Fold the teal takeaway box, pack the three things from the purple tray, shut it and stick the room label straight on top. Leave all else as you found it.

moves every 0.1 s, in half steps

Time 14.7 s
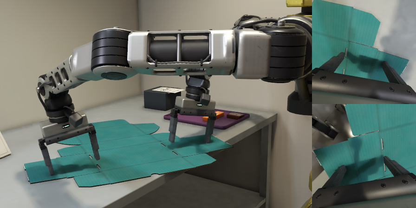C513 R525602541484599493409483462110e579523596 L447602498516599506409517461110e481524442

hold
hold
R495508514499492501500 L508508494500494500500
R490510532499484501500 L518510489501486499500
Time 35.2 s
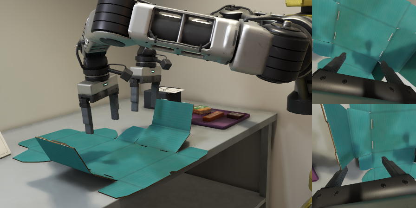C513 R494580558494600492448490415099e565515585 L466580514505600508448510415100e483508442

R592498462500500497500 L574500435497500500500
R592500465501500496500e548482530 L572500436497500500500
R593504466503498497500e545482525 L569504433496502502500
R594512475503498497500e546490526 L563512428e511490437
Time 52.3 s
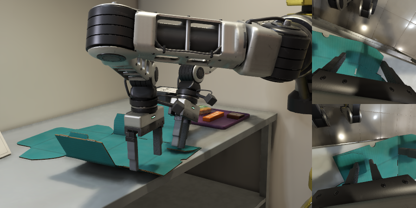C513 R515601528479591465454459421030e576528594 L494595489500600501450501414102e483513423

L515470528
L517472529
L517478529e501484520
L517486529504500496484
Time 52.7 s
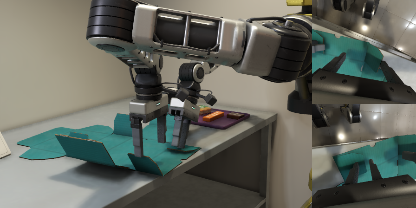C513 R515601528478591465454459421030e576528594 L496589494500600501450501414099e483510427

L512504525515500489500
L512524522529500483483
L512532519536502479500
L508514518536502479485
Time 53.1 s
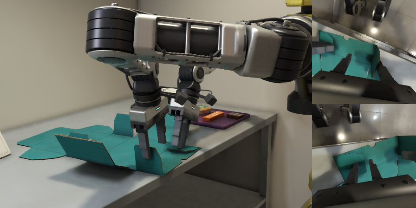C513 R515601528479591465454459421029e576528594 L499592498509598516450518415070e483514422

R500516497497500500500 L509498519532500480500
R499514499 L509502519529500483485
R499508499 L509512522519500488500
R497502500 L511522521508500494490
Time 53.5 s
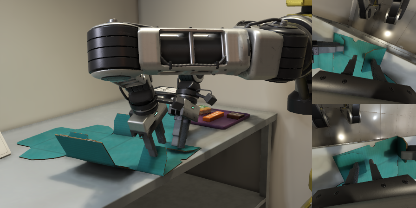C513 R515600528479591464454458422030e576528594 L501593502521591535454541421031e484520414

R497500500 L511530518
L508532512e494508521
L505530510e495508517
Re501498501 L503526508e496506516
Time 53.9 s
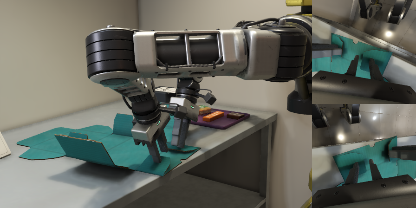C513 R515600528479591464454458422030e577528594 L503599505521591536454542422030e483523419

L503516506
R501498501500498500505 L501500501500500500505
R503478506506498497500 L498476496494500503500
R506454511514500491511 L494452489488500508513
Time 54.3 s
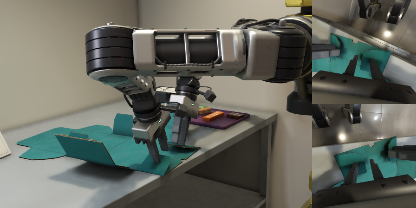C513 R515598528480591465454460421035e576526594 L503598505521592534454540421035e483522420

R509436517521500489500 L489436482481500512500
R515432525526500486514e488432486 L486434477475500515515
R520436535528500485500 L480438468471500517500
R517446535525496485540 L478446461472500515484
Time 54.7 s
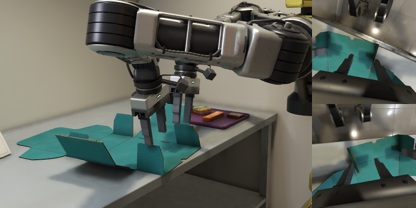C513 R519583535491598484451482415074e574513592 L499583499508599515450517415060e484511422

R482468519518474495540 L484468461482500514500e508466491
R443488500510448504517 L493492464493500513500e508482480
R425500491503438508500 L493510469498500511500e505496480
R423500489502436510500 L496518478499500510500e502502486
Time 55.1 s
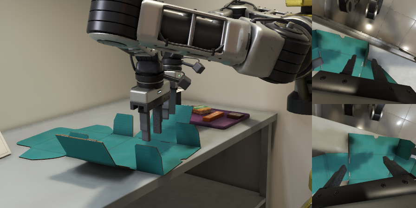C513 R507580535493599488486487402106e567511587 L497581491499600509449508414044e485507418

R425500491503436511500 L498526487500498511500
R423498489503436511500 L497532497500498511500
R425498491503436511500 L497536500498500511500
R427502490503436511500 L497536500498500511500
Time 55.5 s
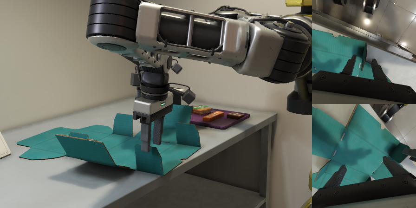C513 R492579533492599487529490405106e558516578 L497587491492599509450503414044e484509420

R437512491503434511500 L499536499499500510500
R450526492505434513500e473520464 L497534500500500508500
R470546497503436514500 L497520500500500506500
R487564499503440511500 L500506500
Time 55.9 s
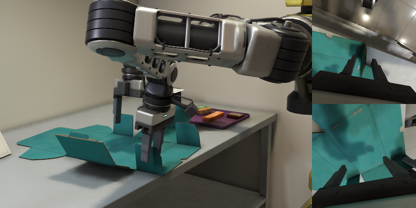C513 R481587531491598484575497434106e551522571 L496594490485599509450500414044e483511423

R497584500503454508500
R499594499500470506500 L500500500500500500460
R500582500500486503500 L500500500500500500460
R500558500 L500500500500500500468
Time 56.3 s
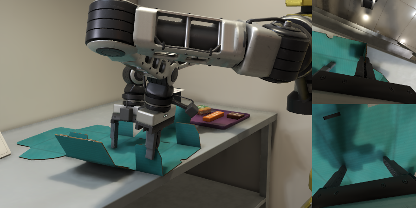C513 R481604531490598483586500450105e551534569 L496594490485599508450500414002e483511423

R500528500
hold
R503526500
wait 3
L488490508495500490505
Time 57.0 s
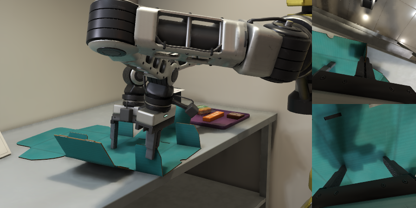C513 R481604531490598483586500450106e551534568 L496594490485599508450500414002e483511423

L475482515488500481500
L460476526485500475500
R503526500 L449478532485500472500
L443488535485498470505
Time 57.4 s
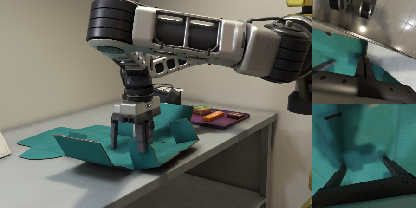C513 R481604531490598483586500449105e550534568 L490590494505600496449499414003e483511429

L442498536485498470500
L444512538485498470500
L446524535483498471500
L456532530483498471500
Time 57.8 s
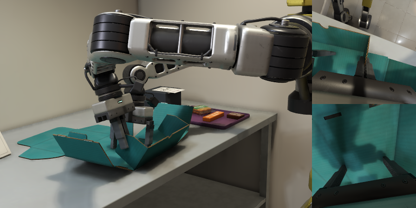C513 R480604531490598483586500449105e550534568 L479591500529594481448499415003e482518444

L463538526485498472500
L475532518489496482500
L488520510497496494500
hold
